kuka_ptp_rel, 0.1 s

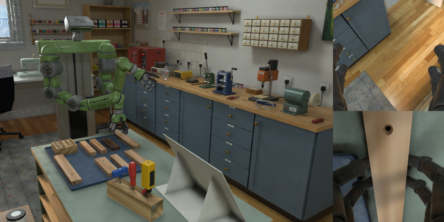R joints -46 -3 59 50 130 133 87, 402 133 17, 3 0 -100, 0 100 0, 42, tips 19 -28 145, 18 30 145, -18 30 146, -18 -28 145. L joints 1 -29 84 98 87 131 -131, 452 380 356, 48 70 -53, 71 -66 -24, 126, tips 18 74 147, 18 -74 147, -18 -74 147, -18 74 147. Torso joints 677. Base. Camera 2185 -688 747, -80 54 -28, 56 83 2

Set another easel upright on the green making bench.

R: PTP_REL {A1 0.28, A2 0.41, A3 -0.22, A4 -0.46, A5 0.24, A6 0.14, A7 -0.28}
R: GRIP(27.5)
R: SET_thumb({thumb_x 0.1, thumb_y -21.1, thumb_z 17.1})
R: SET_index({index_x 0.0, index_y 22.5, index_z 30.8})
R: SET_middle({middle_x 0.0, middle_y 22.4, middle_z 30.1})
R: SET_ring({ring_x 0.0, ring_y -22.7, ring_z 29.6})
